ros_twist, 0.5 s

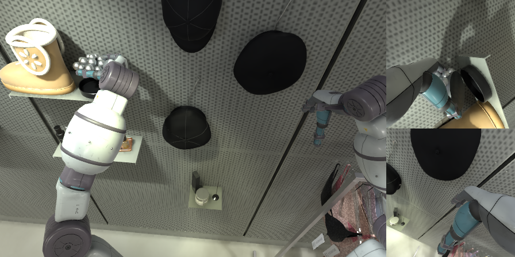R 492 -212 1877, 2 0 -100, 100 0 2, 119, tips 21 -14 152, 30 130 154, 6 130 155. L 618 520 1949, 37 90 -22, -89 41 20, 98, tips 21 1 155, 30 -121 155, 6 -113 155. Camera -87 141 2473, 66 4 -75, 8 -100 2

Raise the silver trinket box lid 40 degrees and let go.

right_twist: {linear: {x: 0.000, y: 0.000, z: 0.000}, angular: {x: 0.00, y: 0.00, z: 0.00}}
right_gripper: {position: 0.119}
right_thumb: {thumb_x: 0.000, thumb_y: 0.000, thumb_z: 0.000}
right_index: {index_x: 0.000, index_y: 0.000, index_z: 0.000}
right_middle: {middle_x: 0.000, middle_y: 0.000, middle_z: 0.000}
left_twist: {linear: {x: 0.000, y: 0.000, z: 0.000}, angular: {x: 0.00, y: 0.00, z: 0.00}}
left_gripper: {position: 0.119}
left_thumb: {thumb_x: 0.002, thumb_y: 0.038, thumb_z: -0.010}
left_index: {index_x: 0.000, index_y: -0.029, index_z: -0.007}
left_middle: {middle_x: 0.000, middle_y: -0.032, middle_z: -0.002}
